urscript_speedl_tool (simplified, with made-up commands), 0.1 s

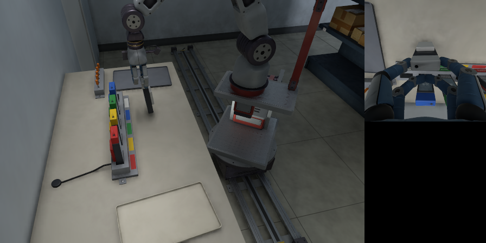R -169 569 888, 0 100 0, 28 0 -96, 51, tips 18 -33 147, 18 34 147, -18 5 138, -18 -5 138. Base. Camera 744, 0 66 75, 100 0 0

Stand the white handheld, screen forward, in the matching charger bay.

speedl(in_tool([-0.038, -0.096, -0.055, 0.00, -0.01, 0.78]), a=5)
rq_move(181)
set_thumb([-0.001, -0.057, 0.030])
set_index([0.000, 0.070, 0.050])
set_middle([0.000, 0.073, 0.036])
set_ring([0.000, -0.073, 0.036])
set_base([0.000, 0.000, 0.00])
